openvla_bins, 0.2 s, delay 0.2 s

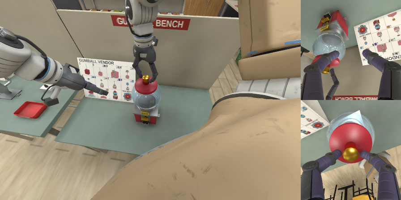R -22 -100 449, 0 58 81, 83 46 -33, 37, tips 0 -27 146, 0 27 147. L -200 -42 388, 25 16 96, -87 -40 29, 47, tips 0 32 146, 0 -32 147. Base. Head -37 54. Camera 664, 0 -58 -81

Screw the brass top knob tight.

128 128 128 128 82 64 76 128 128 128 128 128 128 128 128 128 128 128 128 95 128 128 128 128 128 128 128 128 128 128 128
